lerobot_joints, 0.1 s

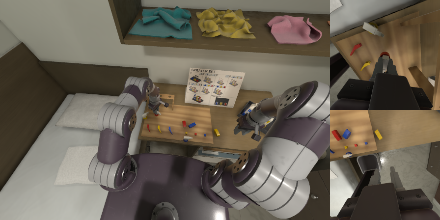R joints 33 -2 50 98 0 35 -33, 329 -359 282, 0 0 -100, 0 -100 0, 31. L joints -7 51 38 58 0 33 68, 521 135 103, 1 0 -100, 88 -48 1, 16. Torso joints 826. Base. Camera 13 7 909, 55 6 -84, 11 -99 0
{"right_j1.pos": 32.5, "right_j2.pos": -2.1, "right_j3.pos": 49.5, "right_j4.pos": 97.8, "right_j5.pos": 0.1, "right_j6.pos": 34.9, "right_j7.pos": -32.8, "right_grip.pos": 33, "left_j1.pos": -6.7, "left_j2.pos": 51.5, "left_j3.pos": 37.7, "left_j4.pos": 57.7, "left_j5.pos": 0.0, "left_j6.pos": 32.6, "left_j7.pos": 68.4, "left_grip.pos": 17, "t1.pos": 825.5, "forward.pos": 0.0, "left.pos": 0.0, "turn_left.pos": 0.0}

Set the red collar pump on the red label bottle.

{"right_j1.pos": 32.6, "right_j2.pos": -2.1, "right_j3.pos": 49.5, "right_j4.pos": 97.8, "right_j5.pos": 0.1, "right_j6.pos": 34.9, "right_j7.pos": -32.9, "right_grip.pos": 33, "left_j1.pos": -10.3, "left_j2.pos": 43.6, "left_j3.pos": 39.0, "left_j4.pos": 63.4, "left_j5.pos": 0.2, "left_j6.pos": 34.1, "left_j7.pos": 57.6, "left_grip.pos": 0, "t1.pos": 825.5, "forward.pos": 0.0, "left.pos": 0.1, "turn_left.pos": 0.0}
